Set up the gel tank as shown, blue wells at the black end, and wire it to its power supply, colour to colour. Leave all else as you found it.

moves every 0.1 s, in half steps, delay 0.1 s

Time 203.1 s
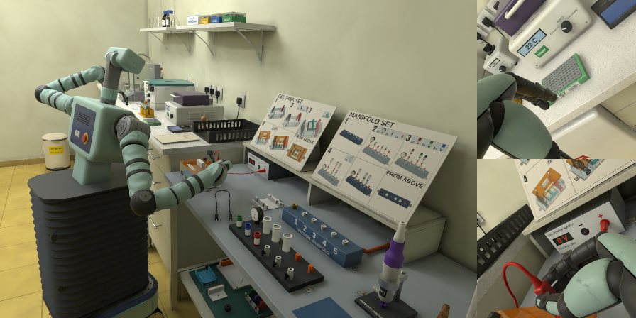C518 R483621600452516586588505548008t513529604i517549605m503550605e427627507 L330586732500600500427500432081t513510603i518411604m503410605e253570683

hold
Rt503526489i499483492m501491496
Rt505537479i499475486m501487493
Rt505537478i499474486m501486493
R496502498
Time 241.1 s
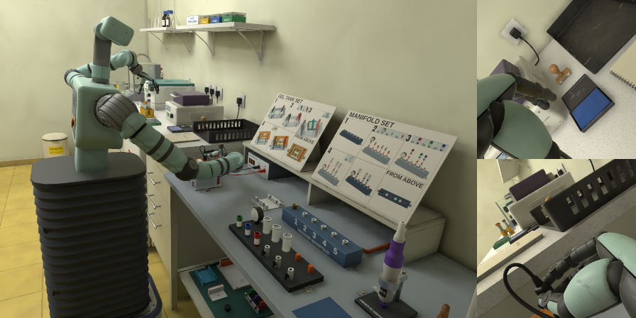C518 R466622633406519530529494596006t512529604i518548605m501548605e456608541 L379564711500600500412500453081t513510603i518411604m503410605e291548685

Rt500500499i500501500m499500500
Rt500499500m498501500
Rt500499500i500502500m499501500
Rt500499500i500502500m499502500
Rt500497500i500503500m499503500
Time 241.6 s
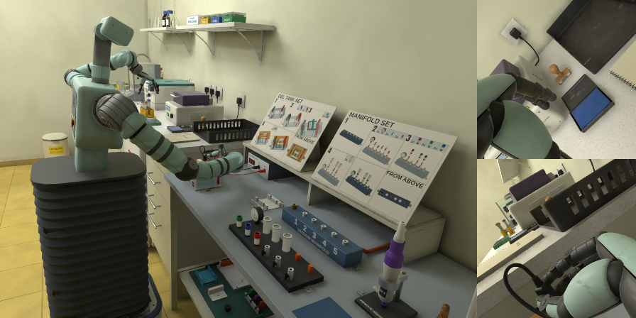C518 R466622633406519530529494596012t512527604i518551605m500551606e456608541 L379564711500600500412500453081t513510603i518411604m503410605e291548685

Rt501493500i500507499m500508499
Rt501494501i500506500m502507500
Ri500504500m502504500
Rm503501500
R505496496
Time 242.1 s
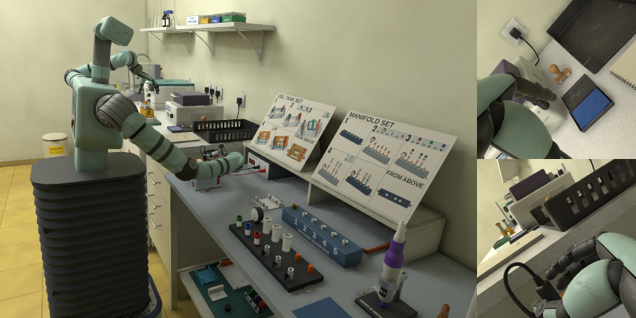C518 R466622633406519529529494596025t513521604i518558605m501558605e456608541 L379564711500600500412500453081t513510603i518411604m503410605e291548685

R510492494
R519490492t500501500
R525488489
R527480488e506490510
R525468489e506490508
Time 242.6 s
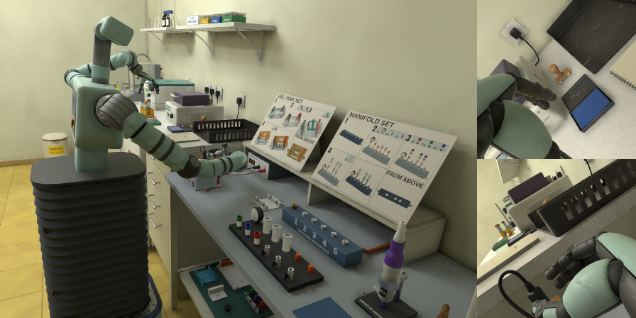C518 R471620631406519529529494596024t513521605i518558605m503558605e457605543 L379564711500600500412500453081t513510603i518411604m503410605e291548685

R518450493
R509432495
R503424495
R502424496
R499434498
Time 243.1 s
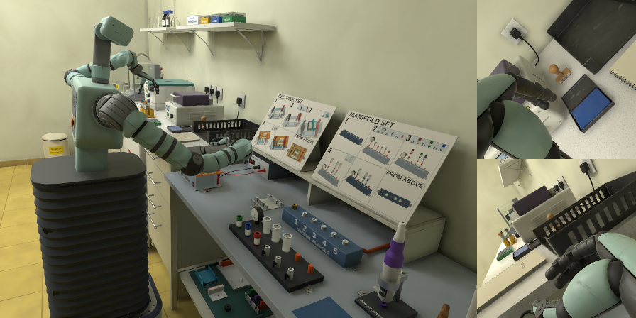C518 R474605630406519530529494596024t513521605i518558605m503558605e461602540 L379564711500600500412500453081t513510603i518411604m503410605e291548685

R497448497
R499468496
R500486497
hold
hold
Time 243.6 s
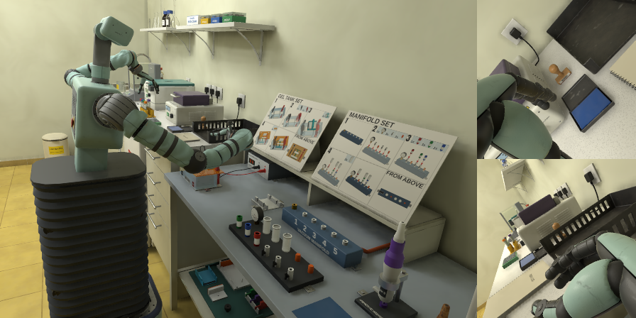C518 R474595630406519530529494596024t513521605i518558605m503558605e463599539 L379564711500600500412500453081t513510603i518411604m503410605e291548685

hold
hold
hold
hold
hold
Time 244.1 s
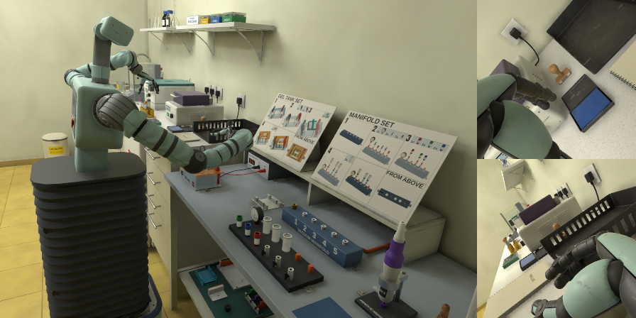C518 R474596630406519530529494596024t513521605i518558605m503558605e463599539 L379564711500600500412500453081t513510603i518411604m503410605e291548685

hold
